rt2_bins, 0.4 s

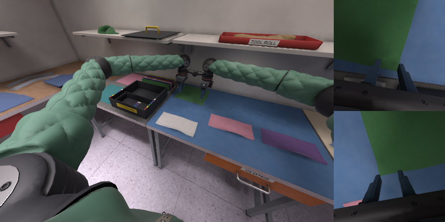R 874 80 827, 0 0 -100, 99 -10 0, 38. L 892 250 826, 0 0 -100, -99 10 0, 39. Base. Camera 143 37 1272, 69 31 -66, 41 -91 0

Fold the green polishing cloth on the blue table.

0 175 130 122 128 128 128 167 175 129 123 128 128 128 165 128 128 128
